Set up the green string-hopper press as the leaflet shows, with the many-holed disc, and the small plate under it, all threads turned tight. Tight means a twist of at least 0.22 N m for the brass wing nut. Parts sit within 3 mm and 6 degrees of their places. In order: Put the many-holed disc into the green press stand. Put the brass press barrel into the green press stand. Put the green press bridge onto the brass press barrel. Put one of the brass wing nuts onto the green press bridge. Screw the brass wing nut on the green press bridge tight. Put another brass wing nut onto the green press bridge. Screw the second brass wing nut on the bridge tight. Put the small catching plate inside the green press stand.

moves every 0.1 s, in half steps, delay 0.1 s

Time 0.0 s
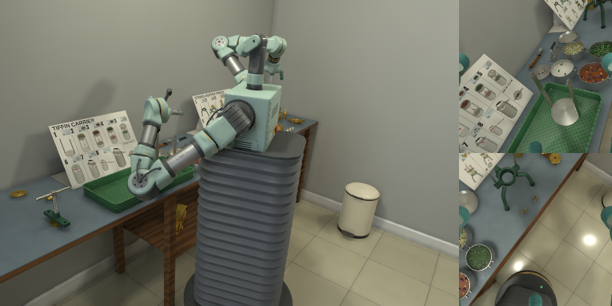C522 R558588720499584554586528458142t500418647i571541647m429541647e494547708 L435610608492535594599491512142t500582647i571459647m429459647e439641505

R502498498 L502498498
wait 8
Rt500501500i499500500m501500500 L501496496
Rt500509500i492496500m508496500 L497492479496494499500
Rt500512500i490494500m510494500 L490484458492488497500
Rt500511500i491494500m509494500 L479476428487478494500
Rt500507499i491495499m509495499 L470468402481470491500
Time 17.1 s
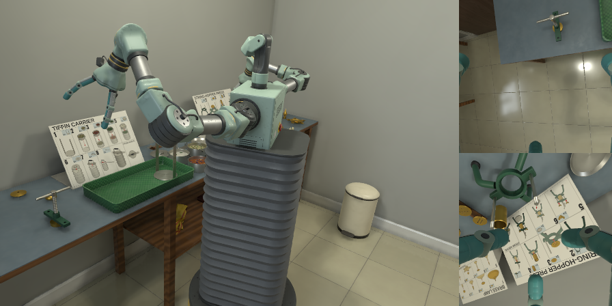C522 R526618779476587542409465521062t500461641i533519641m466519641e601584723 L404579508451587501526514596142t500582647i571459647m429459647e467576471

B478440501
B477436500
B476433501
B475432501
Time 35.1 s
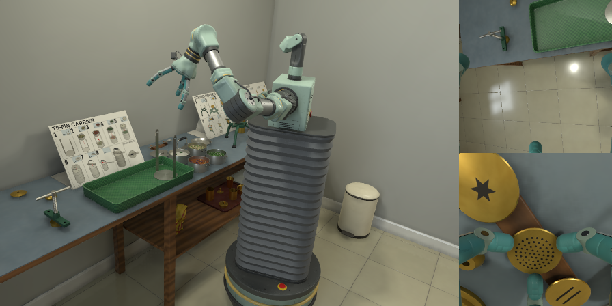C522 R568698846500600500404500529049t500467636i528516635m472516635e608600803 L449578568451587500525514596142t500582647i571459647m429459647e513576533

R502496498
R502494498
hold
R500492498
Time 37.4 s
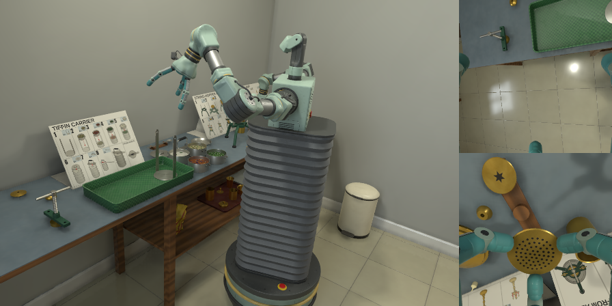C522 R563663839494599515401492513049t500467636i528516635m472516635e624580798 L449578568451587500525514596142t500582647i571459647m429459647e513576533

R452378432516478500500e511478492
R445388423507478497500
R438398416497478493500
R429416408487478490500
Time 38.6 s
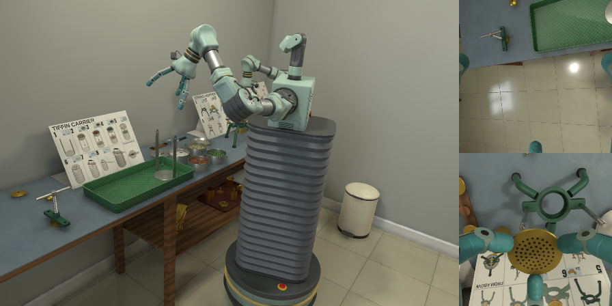C522 R532635799499600503402500478049t500467636i528516635m472516635e598599804 L449578569451587500525514596142t500582647i571459647m429459647e513576533

R484518473e478508501
R496506489498498500500
Ri495496497
hold
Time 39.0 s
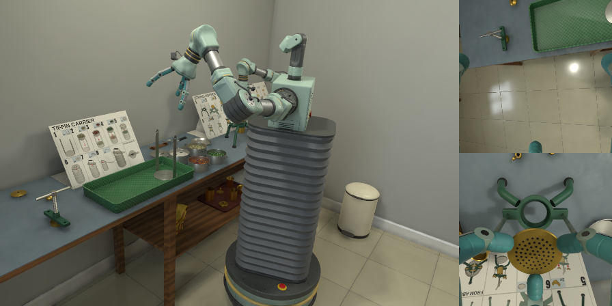C522 R527639793500600500404500474049t500467636i528516635m472516635e593601804 L449579568451587500525514596142t500582647i571459647m429459647e514576533

hold
R504520501
R504542503
R506576503
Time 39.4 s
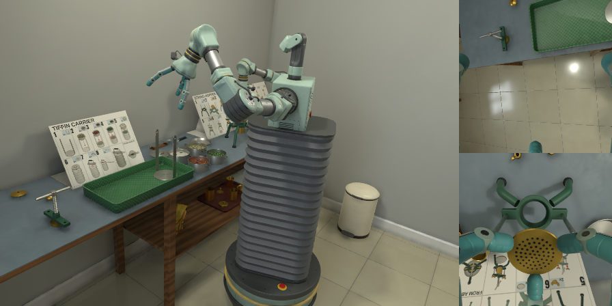C522 R527639793500600500404500473049t500467636i528516635m472516635e593601804 L449578568451587500525514596142t500582647i571459647m429459647e514576533

R504598503
R504612501
R504614501
R504602499
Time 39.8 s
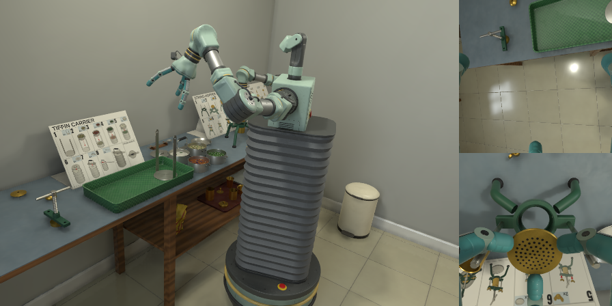C522 R527653793500600500404500473049t500467636i528516635m472516635e596605804 L449578568451587500525514596142t500582647i571459647m429459647e514576533

R502582498
R502552498
hold
hold
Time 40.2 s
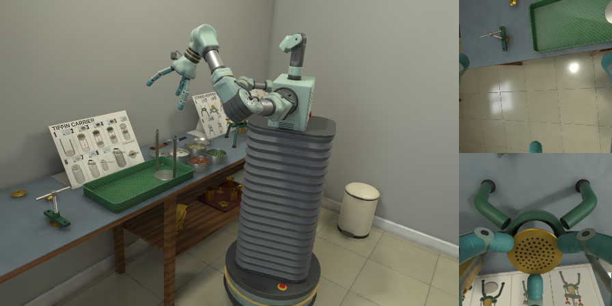C522 R528668793500600500404500473049t500467636i528516635m472516635e597611803 L449578568451587500525514596142t500582647i571459647m429459647e514576533

hold
hold
R502502498
R502506498
R502510498
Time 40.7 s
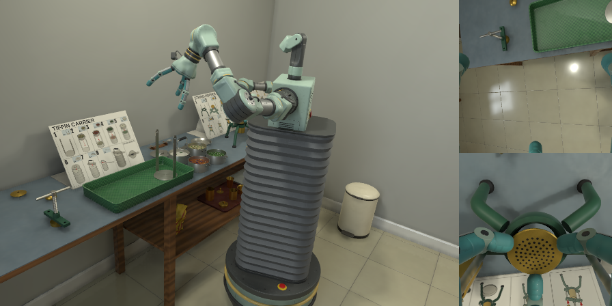C522 R528669793500600500404500473049t500467636i528516635m472516635e597611803 L449578568451587500525514596142t500582647i571459647m429459647e514576533

R502510500
hold
R502504500
R502500498
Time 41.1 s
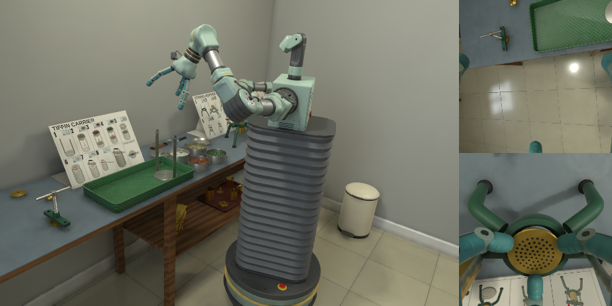C522 R528671793500600500404500473049t500467636i528516635m472516635e597612803 L449578568451587500525514596142t500582647i571459647m429459647e514576533

hold
hold
Rt500502499i498498498m502499499
Rt500501500i499500500m501500500
Rt500498502i501501502m499501502
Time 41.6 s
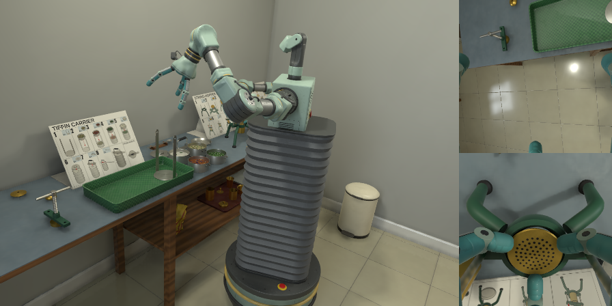C522 R528671793500600500404500473049t500467636i528516635m472516635e597612802 L449578568451587500525514596142t500582647i571459647m429459647e514576533

Rt500497503i503501504m497501504
Rt500496504i503501504m497501504
hold
Ri503502503m496502503
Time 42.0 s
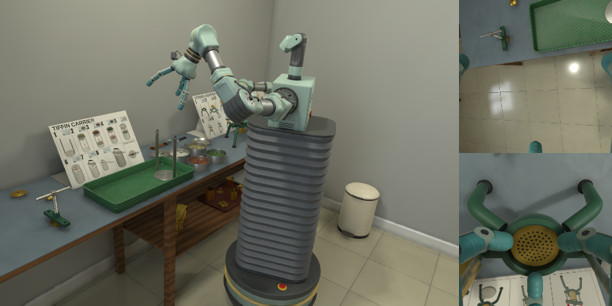C522 R527670793500600500404500473051t500466638i529517638m471516638e597612803 L449578568451587500525514596142t500582647i571459647m429459647e514576533

Rt500496501
Rm495503503
Rt500496500i504503502
Rt500497500m494504503
R502504500t500498499i505503502
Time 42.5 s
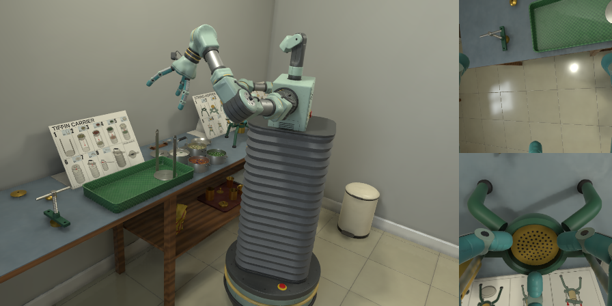C522 R528670793500600500404500473053t500463638i529517639m471517639e597611803 L449578568451587500525514596142t500582647i571459647m429459647e513576533

Rt500500499m493504503
R502502500t500500501i506503502
R502498500t500500502m492504502
R502496500t500500503i507503502
R502484500m491505503
R502466500t500500501m494503502
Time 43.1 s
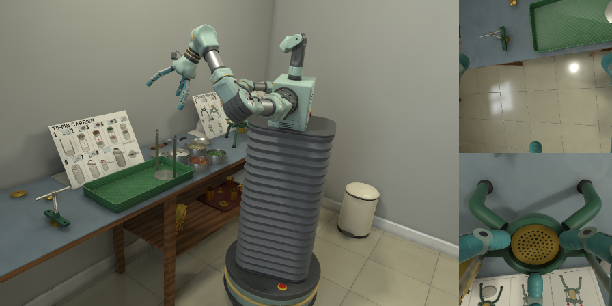C522 R528669793500600500404500473060t500463640i533519640m466519641e597611803 L449578568451587500525514596142t500582647i571459647m429459647e513576533

R502436500t500499500i501500500m500500499
R502400500i498499499m504498498
R502376498t500499499
R502362498i498499499m503499499
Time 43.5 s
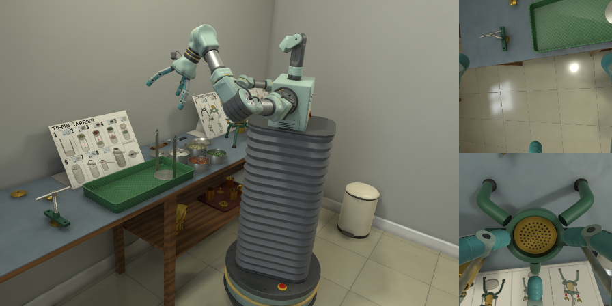C522 R527662793500600500404500473063t500462641i535520641m464520641e597608803 L449578568451587500525514596142t500582647i571459647m429459647e514576533

R502372498
R502394498
R504426499
R502456498
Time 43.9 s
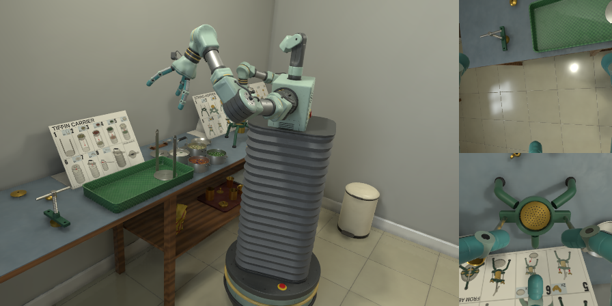C522 R527642793500600500404500473060t500462640i533519640m467519640e594602804 L449578568451587500525514596142t500582647i571459647m429459647e514576533

hold
R502492500
hold
hold
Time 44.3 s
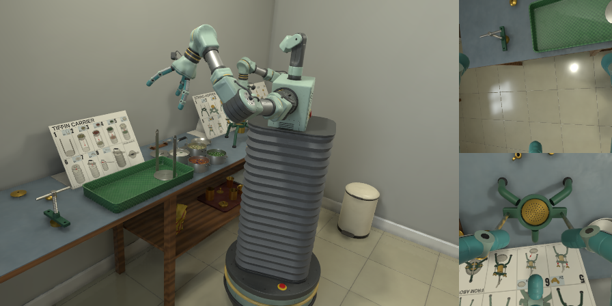C522 R527637793500600500404500473060t500462640i533519640m467519640e593600804 L449578568451587500525514596142t500582647i571459647m429459647e514576533

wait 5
Rt500498501i502501501m498501501
Rt500488506i510506506m490506506
Rt500472508i522513508m478513508
Rt500465505i528516506m472516506
Rt500472501i524514502m476514502
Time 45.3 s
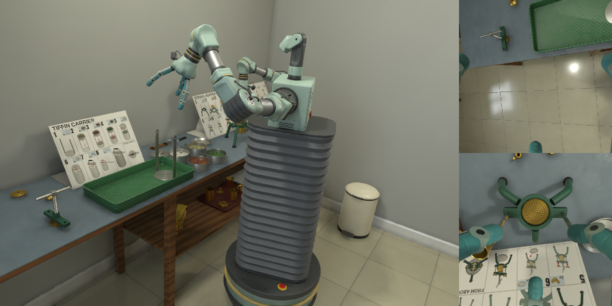C522 R527637793500600500404500473087t500448646i544525646m456525646e593600804 L449578568451587500525514596142t500582647i571459647m429459647e514576533

Rt500485499i517510499m483510499
Rt500493499i509505498m491505498
hold
hold
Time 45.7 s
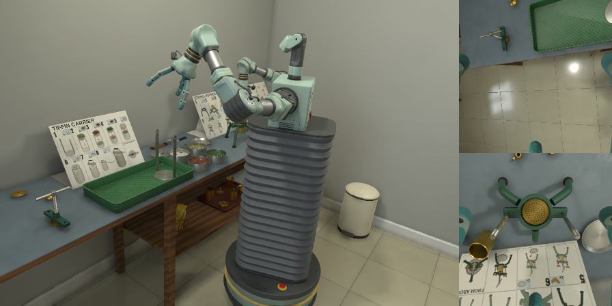C522 R527637793500600500404500473142t500419647i570540647m430541647e593600804 L449578568451587500525514596142t500582647i571459647m429459647e514576533

hold
R507490519504506503500t500512500i493496500m507496500
R511480544507514505500i489494500m511494500
R518474582513524508500t500511500i490495500m510494500
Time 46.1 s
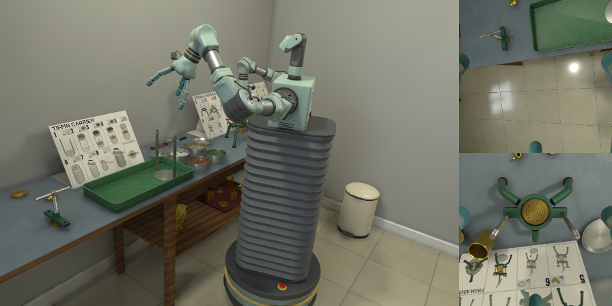C522 R528637793500600500404500474142t500421647i569540647m431540647e593600804 L449578568451587500525514596142t500582647i571459647m429459647e514576533

R523474611519532511500t500507499i491495499m509495499
R526490632522538514500t500506500i490495500m509495500
R529512640522540514500t500505500i490494500m510494500
R527540638520542515500t500506500i490494500m510494500
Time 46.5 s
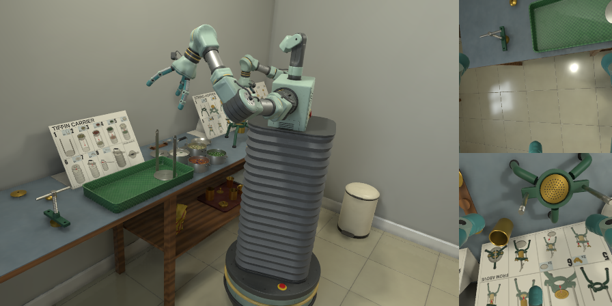C522 R531634811495599510401496491110t500435647i554531647m446531647e602596804 L449578568451587500525514596142t500582647i571459647m429459647e514576533

R525562629516542515500t500507500i490494500m510494500
R523586617510542514500t500508500i491495500m509495500
R519598600504540511500t500508500i496497500m504498500
R516594577501534508500t500508500i497498500m504498500
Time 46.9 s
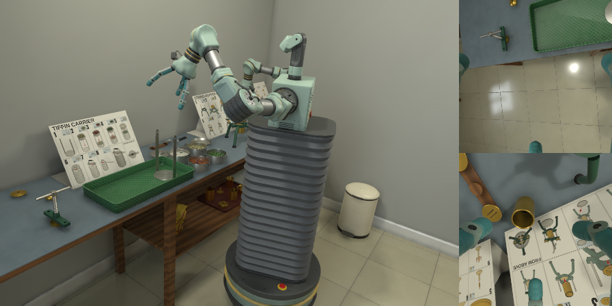C522 R534644831491598519401489512087t500444647i542525647m458525647e607594803 L449578568451587500525514596142t500582647i571459647m429459647e514576533

R512578554501526506500t500508500i498499500
R508550529501516504500t500499500i495497500m505497500
Rt500503500i491495499m509495499
R504508503t500502500i499499500m501499500
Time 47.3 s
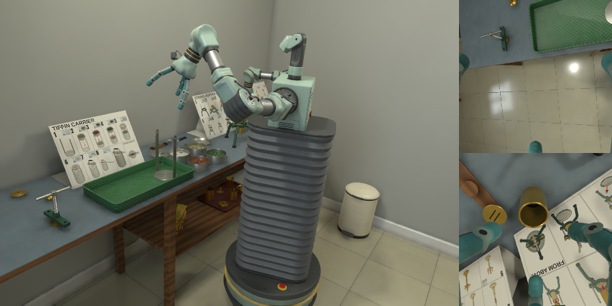C522 R535656840491598520404486526077t500450647i539522647m462522647e607596803 L449578568451587500525514596142t500582647i571459647m429459647e513576533

Rt500508499i496498499m503498499
Rt500502499i505503500m495503500
hold
Rt500498500
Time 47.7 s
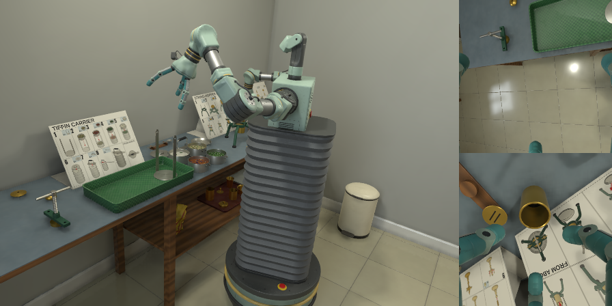C522 R536656841491597521405486527069t500456646i536521646m464521646e607596803 L449578568451587500525514596142t500582647i571459647m429459647e513576533

hold
hold
R501496496
hold
hold
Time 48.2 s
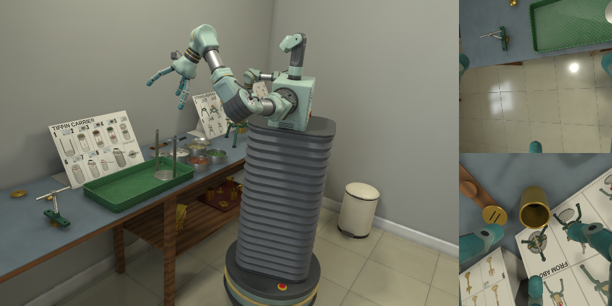C522 R535656840491597521405486527076t500454646i540523646m460523646e607596803 L449578568451587500525514596142t500582647i571459647m429459647e513576533

hold
hold
R501516508494502499500
R498538516486502496500
R494570523477502490500
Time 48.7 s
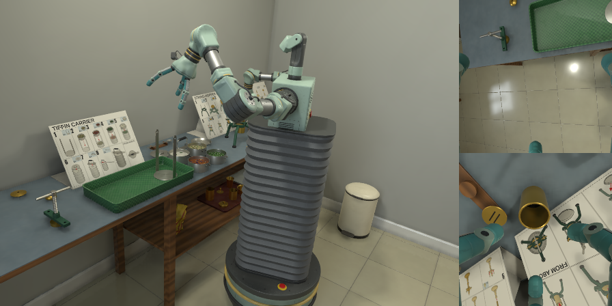C522 R535657841491598520405486527076t500454646i540523646m460523646e606596804 L449578568451587500525514596142t500582647i571459647m429459647e513576533

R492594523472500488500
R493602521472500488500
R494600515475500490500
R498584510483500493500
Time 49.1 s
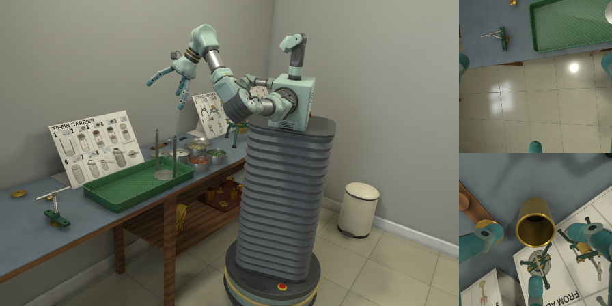C522 R534671844497600505404496529076t500454646i540523646m460523646e597607804 L449578568451587500525514596142t500582647i571459647m429459647e513576533

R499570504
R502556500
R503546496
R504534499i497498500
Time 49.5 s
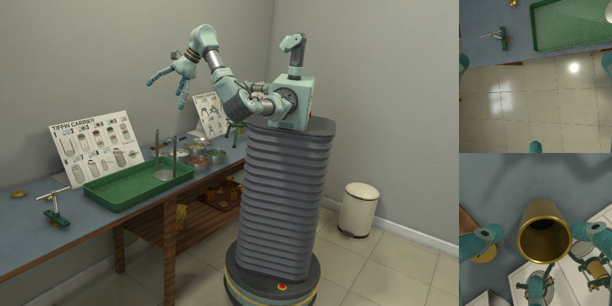C522 R533683845499600499404500529079t500454646i543525646m460523646e589614802 L449578568451587500525514596142t500582647i571459647m429459647e514576533

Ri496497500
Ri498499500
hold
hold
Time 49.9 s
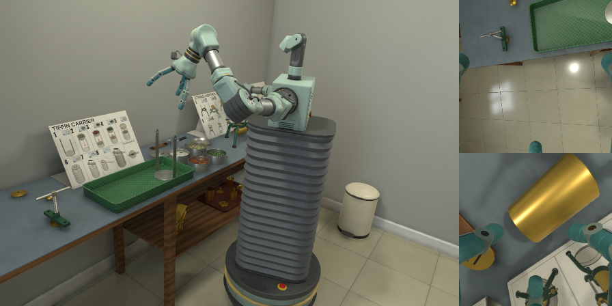C522 R534686845500600499404500529076t500454646i540523646m460523646e588616802 L449578568451587500525514596142t500582647i571459647m429459647e514576533

hold
hold
R502478498
R502458498
R503434496504500501500
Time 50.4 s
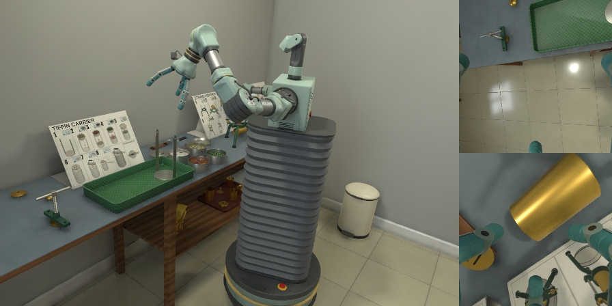C522 R534686845500600499404500529076t500454646i540523646m460523646e589616802 L449578568451587500525514596142t500582647i571459647m429459647e514576533

R505420493510500503500
R506412487515500506500
R509410481519500507500
R510410477521500509500
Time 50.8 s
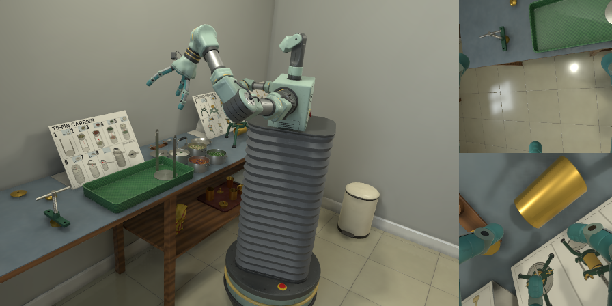C522 R534675844498600503404497529076t500454646i540523646m460523646e593610803 L449578568451587500525514596142t500582647i571459647m429459647e514576533

R510412477523500510500
R510420477521500509500
R507432481519498509500
R506454487
